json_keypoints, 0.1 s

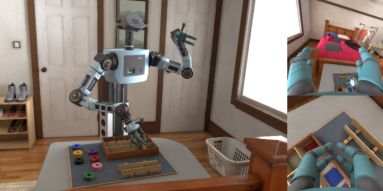R 434 -221 116, 51 23 -83, 42 -91 0, 8, tips 19 -12 131, 19 12 131, -19 12 131, -19 -12 131. L 407 157 711, 79 -59 -13, -56 -80 21, 112, tips 19 66 131, 19 -66 131, -19 -66 131, -19 66 131. Base. Camera 1416 -1171 739, -69 68 -24, 69 72 4
{"right": {"points": [372.6, -249.0, 214.7, 428.2, -208.2, 115.5, 440.0, -233.5, 115.6], "thumb": [18.7, -12.1, 131.3], "index": [18.6, 12.1, 131.1], "middle": [-18.6, 12.5, 131.0], "ring": [-18.6, -12.3, 131.1]}, "left": {"points": [311.8, 228.6, 726.1, 370.2, 104.8, 725.0, 444.2, 210.0, 696.9], "thumb": [18.6, 66.1, 131.0], "index": [18.6, -66.1, 131.0], "middle": [-18.6, -66.1, 131.0], "ring": [-18.6, 66.1, 131.0]}, "base": [0.0, 0.0, 0.000]}

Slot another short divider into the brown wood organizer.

{"right": {"points": [402.5, -285.4, 214.5, 449.2, -233.5, 115.8, 466.0, -256.3, 115.9], "index": [18.6, 12.4, 131.3], "middle": [-18.6, 11.8, 131.4], "ring": [-18.6, -12.0, 131.2]}, "left": {"points": [311.9, 228.4, 726.0, 370.3, 104.6, 725.0, 444.4, 209.8, 696.8]}, "base": [-0.1, 0.0, 0.000]}
